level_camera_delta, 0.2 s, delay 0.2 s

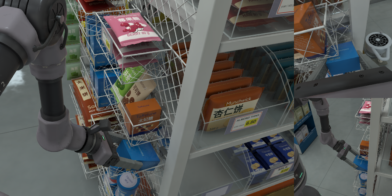R 20 729 593, 72 62 31, 39 0 -92, 83. Camera 1045, 6 65 76, 100 -9 0

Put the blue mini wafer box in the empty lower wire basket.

R492497497503500492496
